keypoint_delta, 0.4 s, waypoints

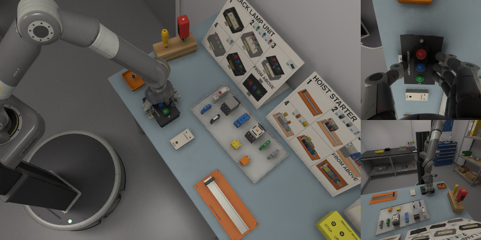R -78 1226 505, 0 100 0, 82 0 57, 63, tips 0 -45 176, 30 43 178, 0 41 178, -30 43 178. Camera 1287, 0 94 33, 100 0 0

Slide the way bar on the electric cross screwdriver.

R505472505501500503494501498t500500500i500499500m500500500r500499500
